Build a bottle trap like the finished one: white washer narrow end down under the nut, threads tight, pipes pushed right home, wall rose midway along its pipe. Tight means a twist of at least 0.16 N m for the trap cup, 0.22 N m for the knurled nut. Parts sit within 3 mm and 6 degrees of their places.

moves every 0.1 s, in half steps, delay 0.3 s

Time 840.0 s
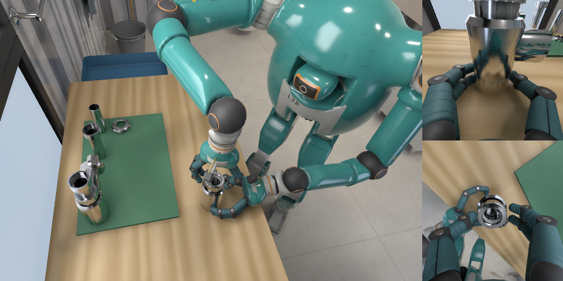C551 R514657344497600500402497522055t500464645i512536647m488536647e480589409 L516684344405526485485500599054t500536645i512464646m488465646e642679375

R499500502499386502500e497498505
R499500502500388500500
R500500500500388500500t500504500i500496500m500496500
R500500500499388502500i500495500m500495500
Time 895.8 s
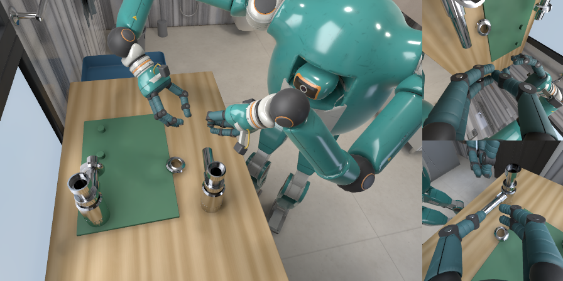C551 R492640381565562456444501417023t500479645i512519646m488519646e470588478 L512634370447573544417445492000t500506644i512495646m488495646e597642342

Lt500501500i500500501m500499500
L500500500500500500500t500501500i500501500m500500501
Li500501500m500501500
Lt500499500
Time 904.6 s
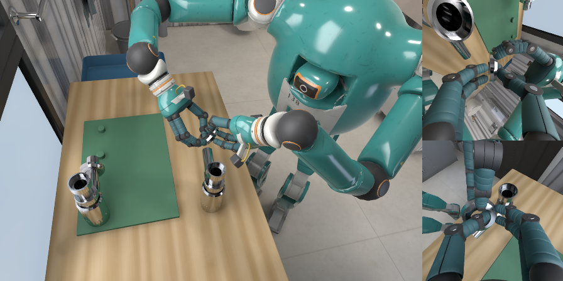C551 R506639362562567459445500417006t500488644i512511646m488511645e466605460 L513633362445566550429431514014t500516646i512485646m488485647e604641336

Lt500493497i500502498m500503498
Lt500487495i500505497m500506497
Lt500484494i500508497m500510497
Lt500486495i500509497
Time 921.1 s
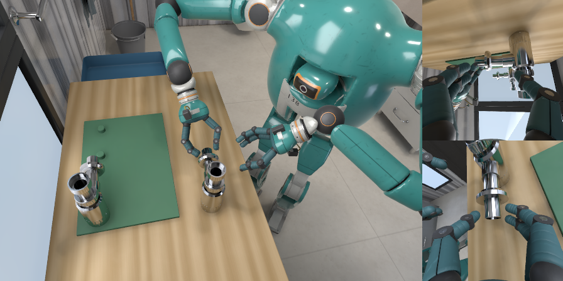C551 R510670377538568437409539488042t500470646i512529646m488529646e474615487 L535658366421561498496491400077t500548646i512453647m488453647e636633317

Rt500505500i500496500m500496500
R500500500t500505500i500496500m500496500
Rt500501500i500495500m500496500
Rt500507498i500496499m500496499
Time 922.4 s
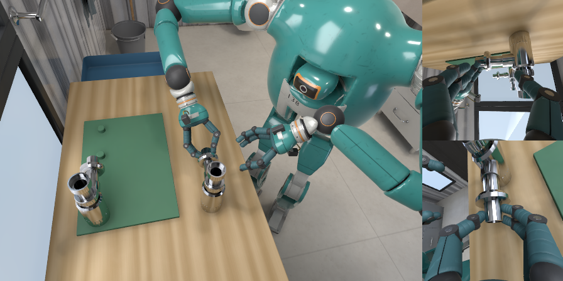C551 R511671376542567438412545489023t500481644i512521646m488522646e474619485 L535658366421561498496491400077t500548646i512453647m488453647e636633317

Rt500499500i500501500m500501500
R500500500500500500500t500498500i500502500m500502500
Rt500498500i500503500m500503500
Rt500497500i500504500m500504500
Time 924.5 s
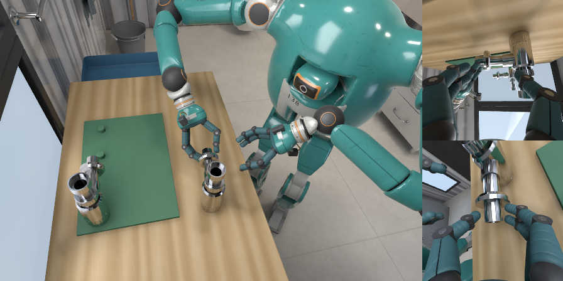C551 R511672376543565438413547489042t500470645i512529647m488529646e474620485 L535658366421561498496491400077t500548646i512453647m488453647e636633317

R502500501497500508500
R500500500
R500500500499500502500
hold
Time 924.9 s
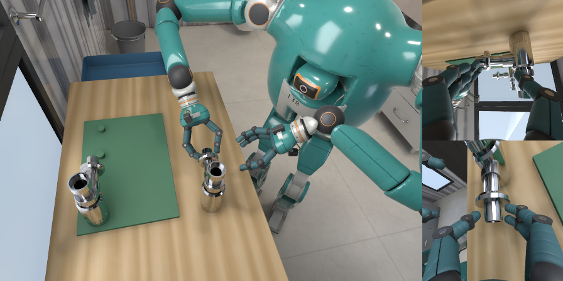C551 R511672376538567436409540488042t500470645i512529647m488529646e474618486 L535658366421561498496491400077t500548646i512453647m488453647e636633317

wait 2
Rt500504500i500495500m500495500
hold
Rt500504500i500495500m500495500
Rt500504500i500495500m500495500
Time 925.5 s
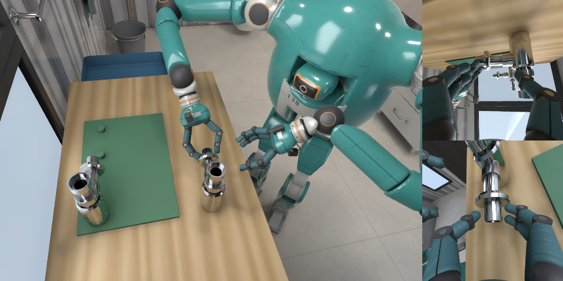C551 R511672376537567436409539487042t500470645i512529647m488529646e474618486 L535658366421561498496491400077t500548646i512453647m488453647e636633317

Rt500504500i500495500m500495500
Rt500504500i500495500m500495500
Rt500499500i500499500m500499500
Rt500508498i500494498m500494498
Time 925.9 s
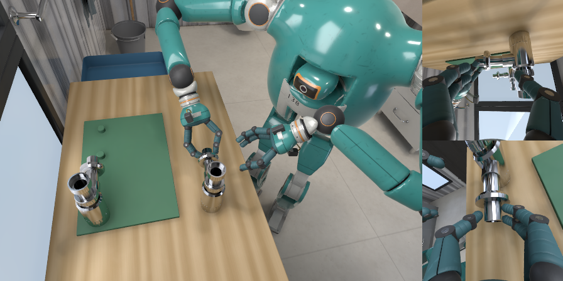C551 R511672377537567436409539487031t500475645i512523647m488523646e474618486 L535658366421561498496491400077t500548646i512453647m488453647e636633317

Rt500517494i500488496m500488496
Rt500524490i500483493m500483493
Rt500522491
Rt500522491i500482494m500482494
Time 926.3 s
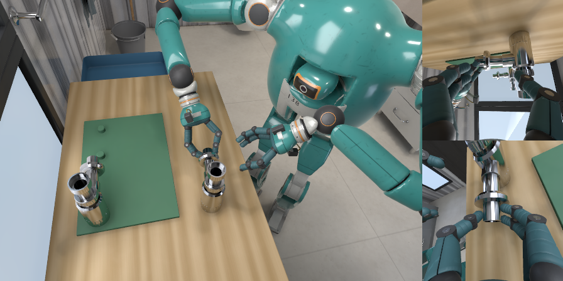C551 R511672377537567436409539487028t500476645i512521647m488521647e474618486 L535658366421561498496491400077t500548646i512453647m488453647e636633317

Rm500482494
hold
hold
hold
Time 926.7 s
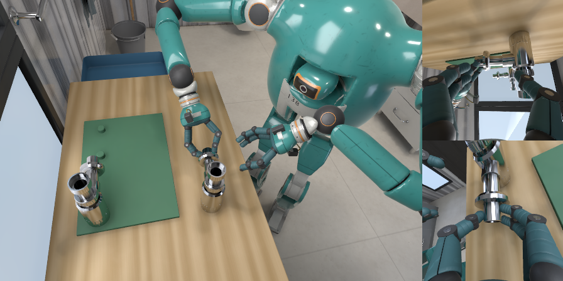C551 R511672376537567436409539487025t500478645i512520646m488520646e474618486 L535658366421561498496491400077t500548646i512453647m488453647e636633317

R500500500502500497500
R498500499504498491500e497494493
R498498499505498484500
R497496498506500483500
R498498499506500480500
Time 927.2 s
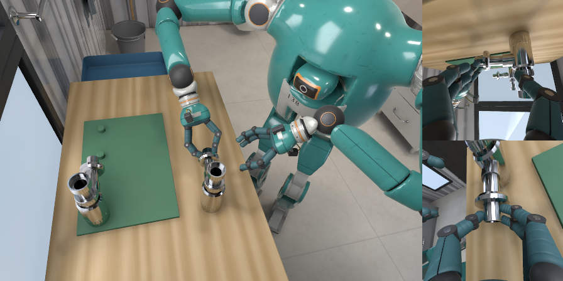C551 R511672377538567436409540488024t500478645i512520646m488520646e474618486 L535658366421561498496491400077t500548646i512453647m488453647e636633317

R498500499505500482500
R498502499502500487500
hold
hold
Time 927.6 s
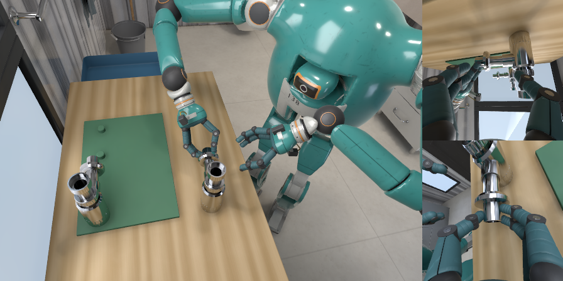C551 R511671376548563439416553489024t500478645i512519646m488520646e474620485 L535658366421561498496491400077t500548646i512453647m488453647e636633317

hold
R501500498
R501500498501500498500
R499500497
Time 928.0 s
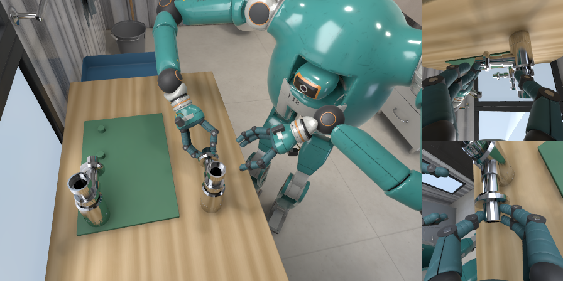C551 R511671376551562440418557489024t500478645i512519646m488520646e474621485 L535658366421561498496491400077t500548646i512453647m488453647e636633317

hold
hold
Rt500517494i500487496m500486495
R501502498498500499500t500506499i500495499m500495499
Rt500499500i500501500m500501500
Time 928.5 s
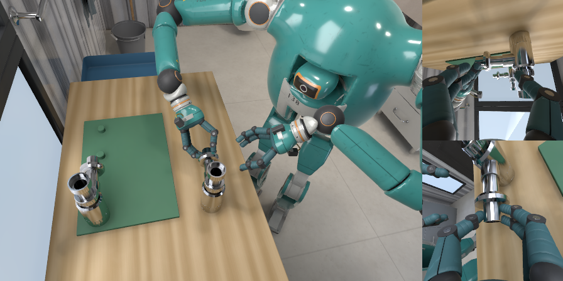C551 R511671376551561440419557490024t500478645i512519646m488520646e474621484 L535658366421561498496491400077t500548646i512453647m488453647e636633317

R499500497t500498500i500502500m500502500
Rt500498500i500503500m500503500
Rt500497500i500504500m500504500
hold
Rt500499500i500504500m500503500
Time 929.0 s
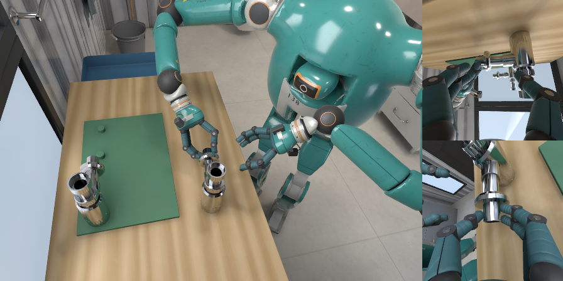C551 R511671376551561439419558489029t500476645i512521646m488521647e475622484 L535658366421561498496491400077t500548646i512453647m488453647e636633317

Rt500499500m500502500
hold
Rm500501500
hold
hold
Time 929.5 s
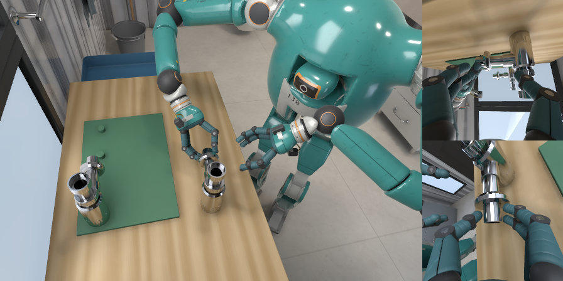C551 R511671376551561439419558489037t500473645i512526646m488526647e475622484 L535658366421561498496491400077t500548646i512453647m488453647e636633317

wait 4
R501500498
hold
hold
hold
R501500498504506501500
R502500497509512501500
R505500496512514500500
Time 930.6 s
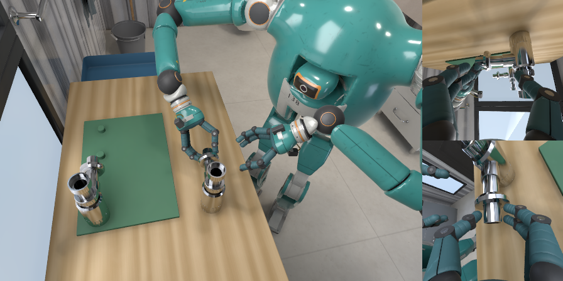C551 R511671375551561439419558489037t500472645i512527647m488527647e475622484 L535658366421561498496491400077t500548646i512453647m488453647e636633317

R504502498510514499500
R502500497
R502500497502502501500
hold
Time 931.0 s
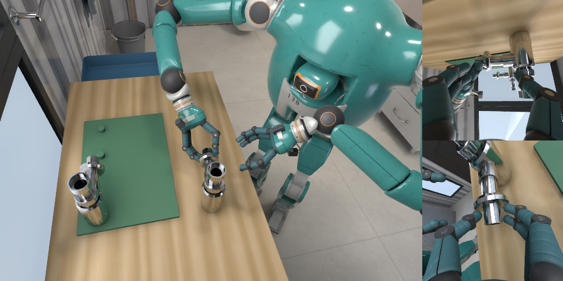C551 R511672375547565440418558498037t500472645i512527646m488527647e473619483 L535658366421561498496491400077t500548646i512453647m488453647e636633317

R501500498
R499500497
R499500497
hold
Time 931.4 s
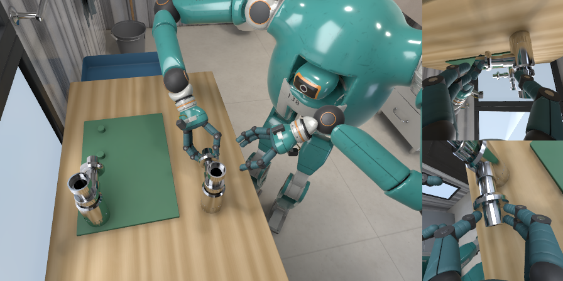C551 R511672374544566439418557503037t500472645i512527646m488527647e473618482 L535658366421561498496491400077t500548646i512453647m488453647e636633317

hold
R499498502
R498498506t500497500i500503500m500503500
R495496511
R494492513t500496500i500504500m500504500
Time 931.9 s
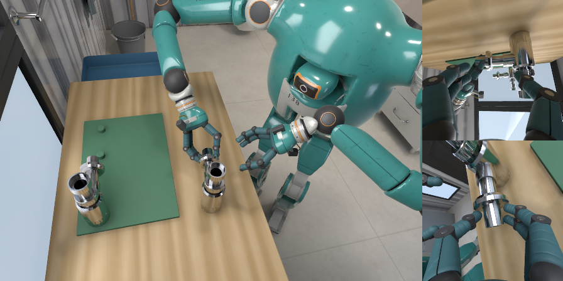C551 R511672374544566439418557503037t500472645i512527646m488527647e473619482 L535658366421561498496491400077t500548646i512453647m488453647e636633317

R489488517t500496500i500504500m500504500
R484482521t500496500i500504500m500504500
R477474528t500495500i500505500m500505500
R470466535
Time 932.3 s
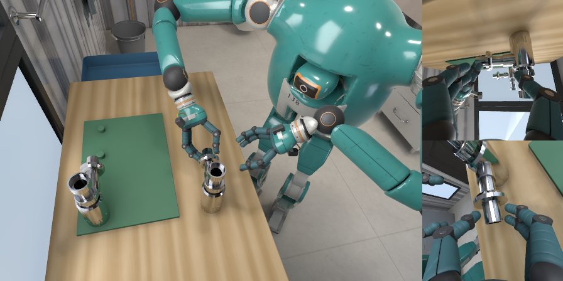C551 R511671376544566439418557503043t500469645i512530647m488530647e473617484 L535658366421561498496491400077t500548646i512453647m488453647e636633317

R464460541500502500500t500494500i500506500m500506500
R464458541t500496500i500504500m500504500
R470464535t500495500i500505500m500505500
R476474525
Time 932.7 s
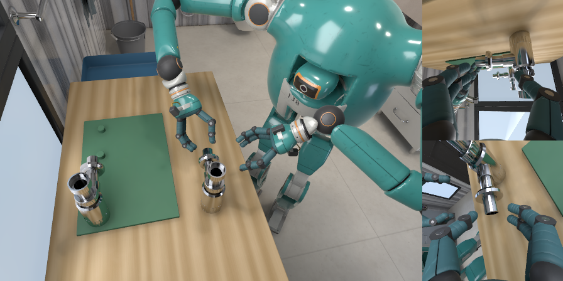C551 R506665382544566439418557503053t500464645i512535647m488535647e474608490 L535658366421561498496491400077t500548646i512453647m488453647e636633317

R487486513e506478509
Re502490501
hold
hold
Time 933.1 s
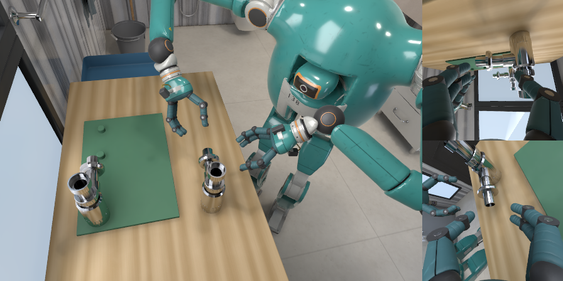C551 R499657390544566439418557503064t500459645i512540647m488540647e477596496 L535658366421561498496491400077t500548646i512453647m488453647e636633317

L492498502503500499500t500496500i500504500m500504500
L485500505507500497500t500488500i500512500m500512500
L478502505511498498500i500512500
R500500500 L474502507514498497500t500490500i500512500m500512500
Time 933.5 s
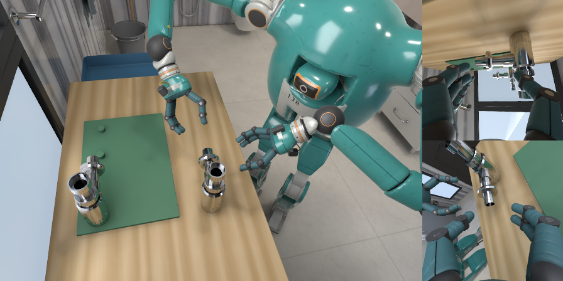C551 R499657390544566439418557503065t500458645i512540647m488540647e477595497 L535658366421561498496491400077t500548646i512453647m488453647e636633317

L473502509515500495500t500499499i500501500m500501500e476494501
L471502508513500494500t500495499i500504500m500504500e476492501
L471502508512498496500i500503500m500504500e475498505
L471500508514498497500t500495500i500505500m500505500
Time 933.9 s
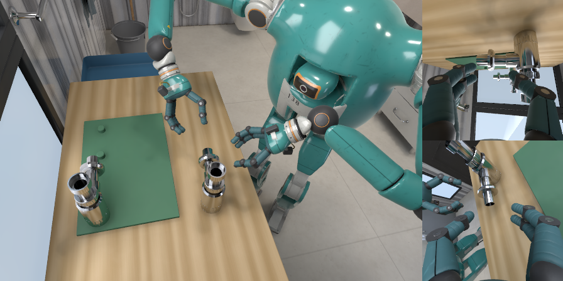C551 R499657390544566439418558503065t500458645i512541647m488540647e477595497 L531659368422563502497499400054t500536646i512465647m488465647e632634318

L472504506515498495500t500499500i500501500m500501500
L472504506513498494500t500494499i500505499m500505499
L472506506509500497500t500498500i500502500m500502500
L473508504506500499500t500496499i500504499m500504499
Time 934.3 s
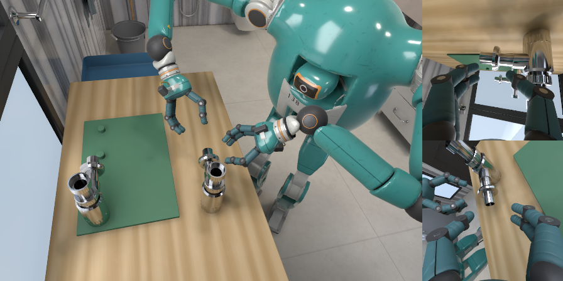C551 R499657390544566439418557503065t500458645i512541647m488540647e477595497 L524659370424565509498511401045t500531645i512470647m488470647e626633319

L476512501503500499500t500501501i500500501m500501500
L474514500m500499500
L478512500i500499500m500499500e485498505
L486508500
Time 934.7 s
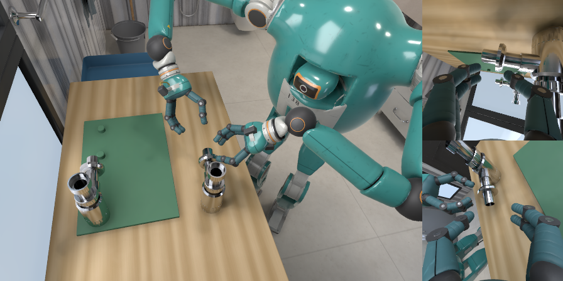C551 R499657390544566439418557503065t500458645i512541647m488540647e477595497 L519660371426566512499517401039t500528645i512472646m488472647e622633321

hold
L498502499
hold
hold
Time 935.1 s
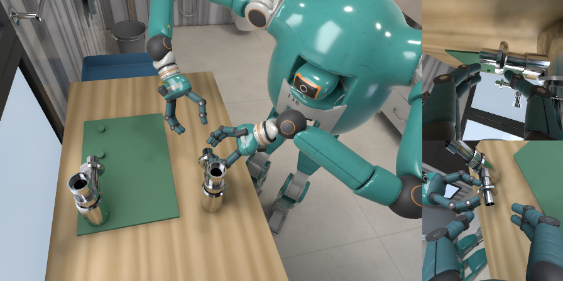C551 R499657390544566439418557503065t500458645i512541647m488540647e477595497 L514663371426566513499517401040t500530646i512472646m488472646e619634322

hold
L501500503
hold
L499500504
hold
L499500504
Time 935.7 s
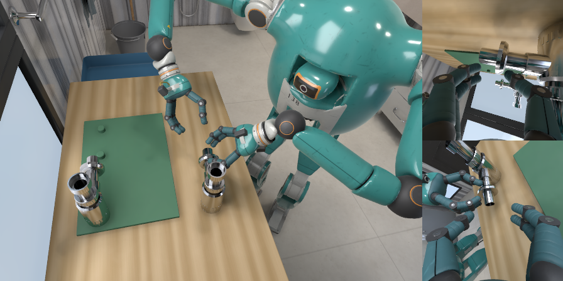C551 R499657390544566439418557503065t500458645i512541647m488540647e477595497 L514663371426566513499517401040t500530646i512472646m488472646e619634322

hold
hold
L499500502
hold
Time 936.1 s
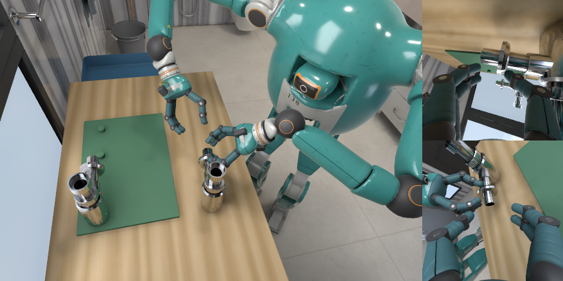C551 R499657390544566439418558503065t500458645i512541647m488540647e477595497 L514663372426566513499517401040t500530646i512472646m488472646e618634323

hold
hold
hold
L502500501
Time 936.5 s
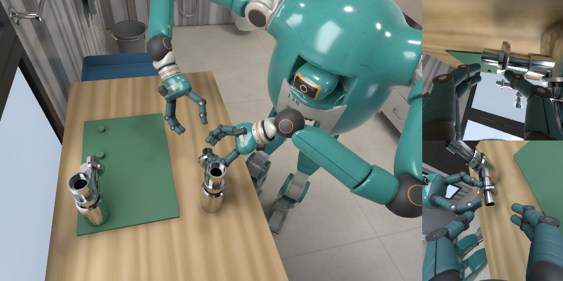C551 R499657390544566439418558503065t500458645i512541647m488540647e477595497 L514663372426566513499517401040t500530646i512472646m488472646e618634323

L501500503
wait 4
L499498497
L501496496
L503492495
L509486497
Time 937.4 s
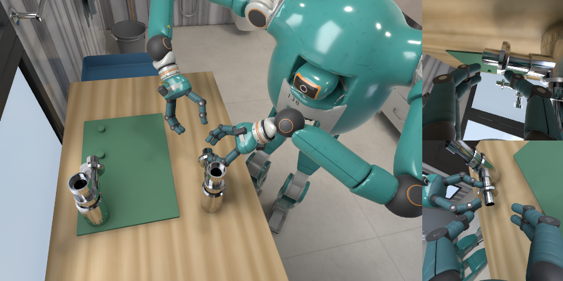C551 R499657390544566439418557503065t500458645i512541647m488540647e477595497 L514663372426566513499517401040t500530646i512472646m488472646e618634323

L516480498t500504500i500496500m500496500
L529474502
L542472506i500496500m500496500
L551476507t500505500i500495500m500494500e530488484
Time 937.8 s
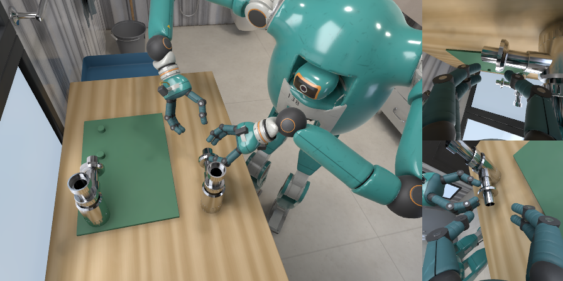C551 R499657390544566439418558503065t500458645i512541647m488540647e477595497 L515661371426566512499517401041t500530646i512472646m488472646e619633322

L557480508t500504500m500496500e535488482
L554484509t500506500i500494500m500494500
L545490508
L526494505
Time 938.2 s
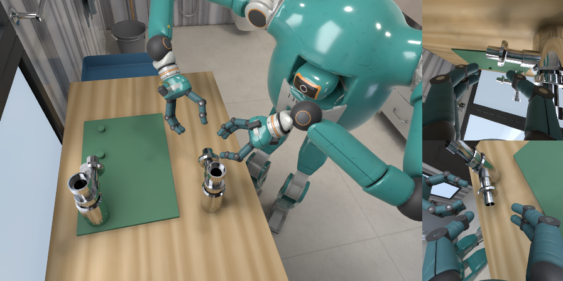C551 R499657390544566439418558503065t500458645i512541647m488540647e477595497 L525655372426566512499517401052t500535646i512466646m488466646e626631318

hold
hold
hold
hold
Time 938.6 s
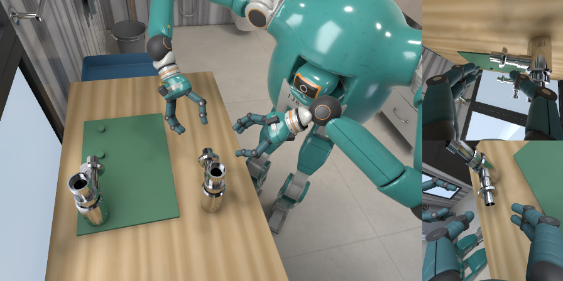C551 R499657390544566439418558503065t500458645i512541647m488540647e477595497 L533653374426566512499517401060t500539646i512462646m488462646e630631317

hold
hold
hold
hold
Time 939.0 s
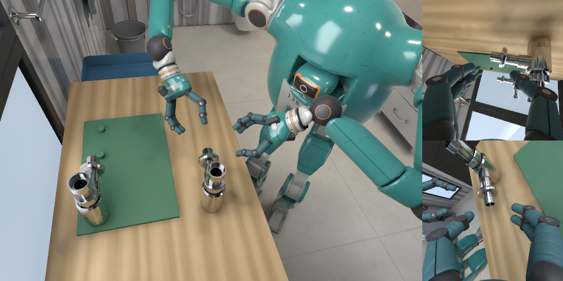C551 R499657390544566439418558503065t500458645i512541647m488540647e477595497 L533653374426566512499517401061t500540646i512462646m488462646e630631317

hold
hold
hold
hold
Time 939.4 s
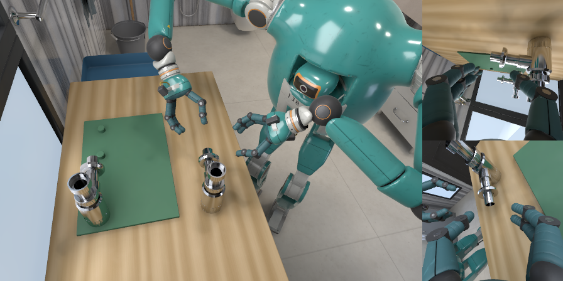C551 R499657390544566439418557503065t500458645i512541647m488540647e477595497 L533653374426566513499517401061t500540646i512462646m488462646e630631317

hold
hold
hold
hold
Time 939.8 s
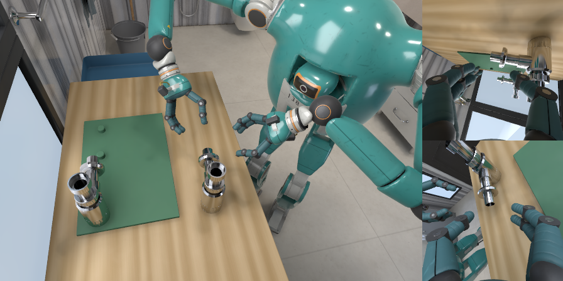C551 R499657390544566439418557503065t500458645i512541647m488540647e477595497 L533653374426566513499517401061t500540646i512462646m488462646e630631317

done
